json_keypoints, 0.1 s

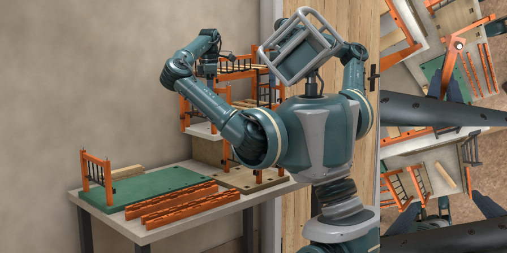R 328 -209 1121, -1 0 -100, 0 -100 0, 110. L 423 75 1097, 0 1 -100, -80 61 0, 11. Base. Camera -951 1209 1406, 78 -59 -23, -61 -79 -4
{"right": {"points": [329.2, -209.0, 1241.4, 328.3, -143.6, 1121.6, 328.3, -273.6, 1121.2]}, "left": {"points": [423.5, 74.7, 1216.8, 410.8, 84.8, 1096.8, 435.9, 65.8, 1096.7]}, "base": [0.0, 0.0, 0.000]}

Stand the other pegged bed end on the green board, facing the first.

{"right": {"points": [329.3, -209.0, 1241.3, 328.4, -143.6, 1121.5, 328.4, -273.6, 1121.1]}, "left": {"points": [430.4, 89.7, 1203.8, 423.2, 97.7, 1083.8, 437.3, 83.0, 1083.7]}, "base": [0.0, -0.1, 0.000]}
